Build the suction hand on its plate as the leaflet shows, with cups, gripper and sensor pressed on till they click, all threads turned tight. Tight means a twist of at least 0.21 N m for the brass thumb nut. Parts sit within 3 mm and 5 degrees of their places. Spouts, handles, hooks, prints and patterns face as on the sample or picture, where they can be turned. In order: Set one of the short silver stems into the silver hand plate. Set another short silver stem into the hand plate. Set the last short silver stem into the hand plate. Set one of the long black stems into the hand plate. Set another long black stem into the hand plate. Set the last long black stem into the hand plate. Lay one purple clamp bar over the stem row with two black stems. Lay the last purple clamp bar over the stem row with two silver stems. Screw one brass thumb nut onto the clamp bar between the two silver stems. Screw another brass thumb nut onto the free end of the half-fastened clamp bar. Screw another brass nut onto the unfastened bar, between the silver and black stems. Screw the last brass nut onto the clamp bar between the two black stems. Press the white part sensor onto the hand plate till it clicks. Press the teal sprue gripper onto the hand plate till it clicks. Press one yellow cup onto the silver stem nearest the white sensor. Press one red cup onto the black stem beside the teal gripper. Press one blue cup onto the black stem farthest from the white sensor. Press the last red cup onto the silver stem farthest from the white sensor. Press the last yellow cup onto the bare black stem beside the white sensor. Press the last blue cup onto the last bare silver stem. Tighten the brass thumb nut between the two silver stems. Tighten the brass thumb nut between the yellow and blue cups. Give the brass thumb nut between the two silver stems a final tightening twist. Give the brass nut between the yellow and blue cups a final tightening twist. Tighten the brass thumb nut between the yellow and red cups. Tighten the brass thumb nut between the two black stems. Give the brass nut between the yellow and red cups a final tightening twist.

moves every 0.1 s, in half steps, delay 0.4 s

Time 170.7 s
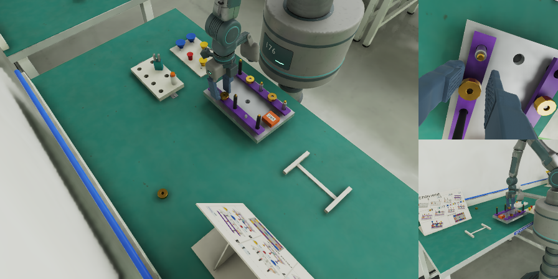C558 R506695419505600503577494564034e528540436

R490498540
R458498561
R457500549
R476498516
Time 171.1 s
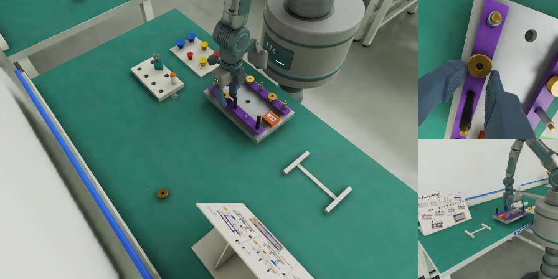C558 R512695410504600504577494563034e532541431

R501498482
R518498469
R521500479
R513498494
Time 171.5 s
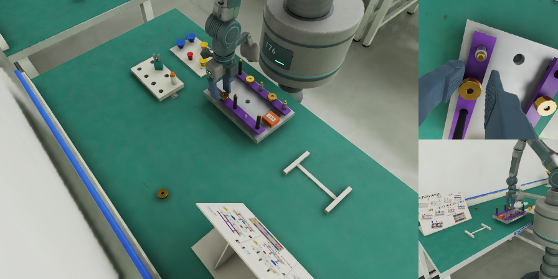C558 R506695418505600503577495564034e528541436

hold
hold
hold
R498498500
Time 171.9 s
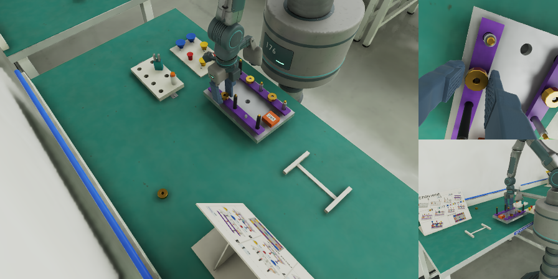C558 R508695414504600504577494563034e529541434

R497498496
R510498482
R522498472
R528498482
R519498505
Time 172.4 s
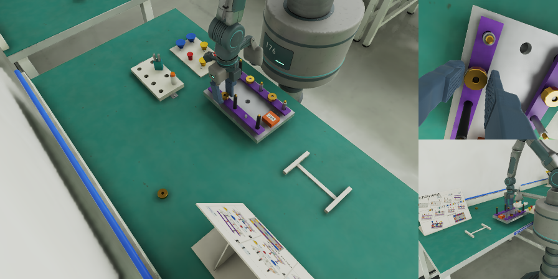C558 R508695414504600503577494563034e529541434

R490498542
R460498560
R458498547
R477498511
